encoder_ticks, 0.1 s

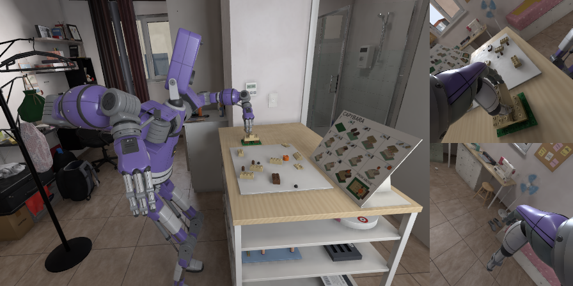R joints 87 142 -52 121 -88 68 -132, 209 -572 266, 0 0 -100, 54 -84 0, 96, tips 15 -12 123, 21 106 124, 4 106 125, -13 107 122. L joints 61 88 -33 99 123 -75 -67, 404 376 105, 1 -1 -100, -29 96 -1, 57, tips 14 -12 124, 24 -84 126, 6 -84 125, -10 -43 56. Torso joints 435. Base. Camera 461 -949 553, -19 91 -38, 98 18 -6
3043,3667,1452,3420,1044,2823,548,96,15,-12,123,21,106,124,4,106,125,-13,107,122,2737,3049,1668,3176,3442,1190,1287,57,14,-12,124,24,-84,126,6,-84,125,-10,-43,56,435,0,0,2048

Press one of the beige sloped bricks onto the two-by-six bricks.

3043,3667,1452,3420,1043,2823,549,96,15,-12,123,21,106,124,4,106,125,-13,107,122,2729,3037,1665,3134,3446,1144,1206,42,18,-56,112,22,-62,122,5,-61,119,-10,-43,56,435,0,0,2048
